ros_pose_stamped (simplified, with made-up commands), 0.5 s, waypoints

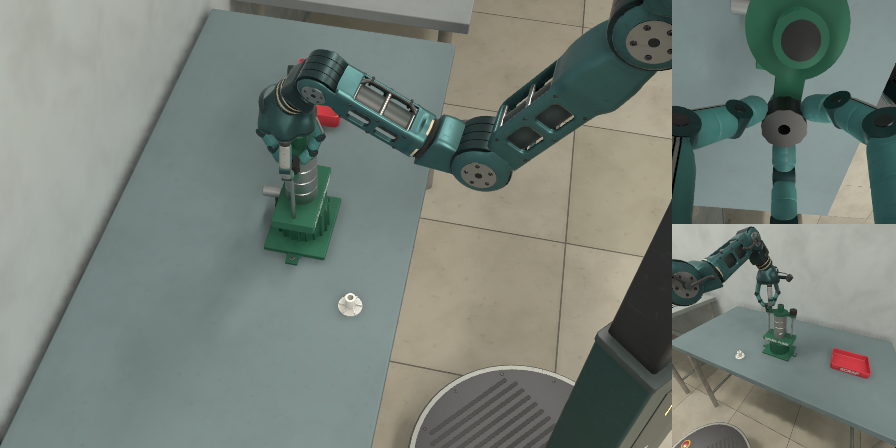R 487 265 255, 1 0 -100, -95 -32 0, 29, tips 0 -22 151, 20 12 152, -20 12 152. Base. Camera -355 781 1363, 49 -36 -79, -59 -81 0
pose: {position: {x: 0.4870, y: 0.2650, z: 0.2545}, orientation: {x: -0.813, y: 0.583, z: -0.002, w: 0.001}}
gripper: {position: 0.0294}
thumb: {thumb_x: 0.0000, thumb_y: -0.0223, thumb_z: 0.1515}
index: {index_x: 0.0200, index_y: 0.0116, index_z: 0.1521}
middle: {middle_x: -0.0204, middle_y: 0.0118, middle_z: 0.1521}
base: {forward: 0.0000, left: 0.0000, turn_left: 0.000}

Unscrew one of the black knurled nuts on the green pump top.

pose: {position: {x: 0.4861, y: 0.2662, z: 0.2546}, orientation: {x: -0.444, y: 0.896, z: 0.000, w: 0.000}}
gripper: {position: 0.0470}
thumb: {thumb_x: 0.0000, thumb_y: -0.0310, thumb_z: 0.1525}
index: {index_x: 0.0275, index_y: 0.0158, index_z: 0.1520}
middle: {middle_x: -0.0283, middle_y: 0.0163, middle_z: 0.1513}
base: {forward: 0.0001, left: 0.0000, turn_left: -0.001}
